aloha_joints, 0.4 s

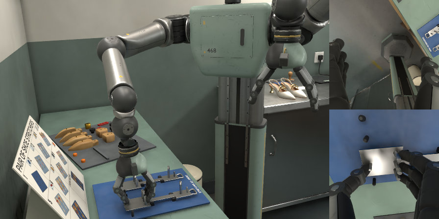R joints 83 20 -110 67 -65 6 4, 597 -139 893, -4 6 -100, -71 70 7, 48, tips 0 -34 145, 23 32 147, 0 33 147, -23 31 147. L joints 138 40 -130 111 -73 31 -118, 498 256 1207, 0 0 -100, 0 -100 0, 126, tips 0 76 145, 23 -74 147, 0 -74 147, -23 -74 147. Torso joints 850. Base. Camera 1325 354 1429, -85 -45 -29, -45 89 -4
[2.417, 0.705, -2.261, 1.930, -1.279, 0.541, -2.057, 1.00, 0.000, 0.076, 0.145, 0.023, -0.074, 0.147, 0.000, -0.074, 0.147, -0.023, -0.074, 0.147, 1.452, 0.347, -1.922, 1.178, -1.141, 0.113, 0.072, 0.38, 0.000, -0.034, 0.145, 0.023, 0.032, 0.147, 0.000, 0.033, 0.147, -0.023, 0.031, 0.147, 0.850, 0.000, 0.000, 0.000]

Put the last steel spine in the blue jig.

[2.417, 0.706, -2.261, 1.931, -1.279, 0.541, -2.056, 1.00, 0.000, 0.076, 0.145, 0.023, -0.074, 0.147, 0.000, -0.074, 0.147, -0.023, -0.074, 0.147, 1.446, 0.344, -1.922, 1.167, -1.137, 0.119, 0.064, 0.27, 0.000, -0.005, 0.135, 0.023, 0.016, 0.143, 0.000, 0.017, 0.143, -0.023, 0.017, 0.143, 0.850, 0.000, 0.000, 0.000]
